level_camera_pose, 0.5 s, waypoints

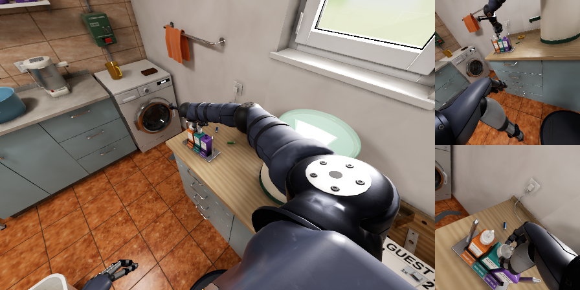R -103 614 694, -6 100 3, 47 0 88, 16, tips 15 24 124, 15 67 125, 6 45 63, -10 42 56, -22 41 51. L -262 629 18, 33 94 7, -7 10 -99, 96, tips 15 12 123, 21 -106 124, 4 -106 125, -13 -107 122, -28 -104 102. Base. Head -44 47. Camera 775, 0 73 68, 100 0 0
R474653423494600503547500588016t500500500i500500500m500500500r500500500l500500500 L435657255533594507493510401096t500500500i500500500m500500500r500500500l500500500 B500500500 E500500

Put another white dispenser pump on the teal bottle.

R474653423494600503547500588023t493496500i506504500m500500503r500499503l501499502
